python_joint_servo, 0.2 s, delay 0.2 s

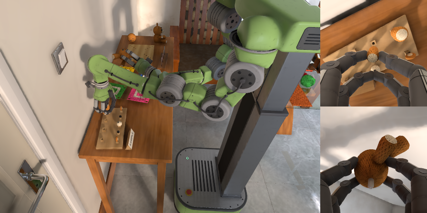R joints -28 -41 58 82 64 78 -157, 525 -220 1016, 77 -62 13, 31 55 78, 38, tips 20 -30 145, 18 24 145, -18 22 146, -18 -30 146. L joints -17 19 62 24 133 130 -145, 594 44 887, 2 -1 -100, -42 -91 0, 13, tips 18 13 144, 18 -16 145, -18 -4 141, -18 5 141. Torso joints 663. Base. Camera 319 784 1643, 2 -72 -70, -100 -5 2
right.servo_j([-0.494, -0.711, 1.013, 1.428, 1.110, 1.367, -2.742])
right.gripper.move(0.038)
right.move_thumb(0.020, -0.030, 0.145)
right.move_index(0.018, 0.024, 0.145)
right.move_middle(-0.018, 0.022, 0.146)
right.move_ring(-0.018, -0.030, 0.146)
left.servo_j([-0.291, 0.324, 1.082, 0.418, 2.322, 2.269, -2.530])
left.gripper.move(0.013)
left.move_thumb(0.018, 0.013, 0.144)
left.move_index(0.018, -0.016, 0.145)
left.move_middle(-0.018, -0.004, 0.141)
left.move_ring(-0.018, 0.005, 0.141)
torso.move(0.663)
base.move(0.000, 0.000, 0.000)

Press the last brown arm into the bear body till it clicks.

right.gripper.move(0.023)
right.move_thumb(0.018, 0.015, 0.123)
right.move_index(0.018, -0.031, 0.105)
right.move_middle(-0.018, -0.031, 0.095)
right.move_ring(-0.018, 0.031, 0.103)
left.servo_j([-0.347, 0.172, 1.384, 0.502, 2.183, 2.480, -2.421])
left.gripper.move(0.000)
left.move_thumb(0.018, -0.027, 0.114)
left.move_index(0.018, 0.039, 0.094)
left.move_middle(-0.018, 0.039, 0.100)
left.move_ring(-0.018, -0.039, 0.100)
